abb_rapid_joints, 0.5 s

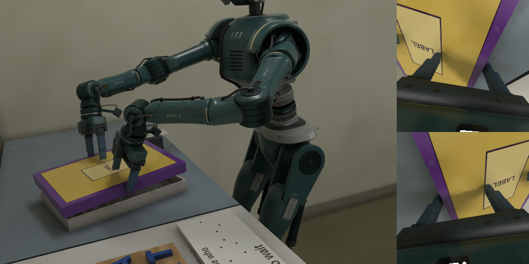R joints 76 -4 -70 36 -102 77 16, 610 42 928, 5 31 -95, -35 90 27, 86. L joints 64 51 -70 90 80 -65 -128, 552 232 919, 28 -31 -91, -24 89 -38, 86. Torso joints 430. Base. Camera 638 1444 1385, -24 -93 -29, -96 28 -9
T_ROB_R: MoveAbsJ [75.6,-3.9,-70.5,35.9,-102.0,76.9,15.7], vmax, fine, tool0;
T_ROB_R: g_MoveTo 86.5;
T_ROB_L: MoveAbsJ [63.8,51.2,-70.2,90.2,79.5,-64.6,-127.8], vmax, fine, tool0;
T_ROB_L: g_MoveTo 86.4;
Set_torso [429.6];
Set_base [0.0,0.0,0.0];

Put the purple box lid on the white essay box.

T_ROB_R: MoveAbsJ [75.1,-4.9,-70.2,34.1,-101.5,75.9,14.2], vmax, fine, tool0;
T_ROB_R: g_MoveTo 85.2;
T_ROB_L: MoveAbsJ [62.8,50.9,-70.0,89.8,79.7,-62.8,-128.1], vmax, fine, tool0;
T_ROB_L: g_MoveTo 85.1;
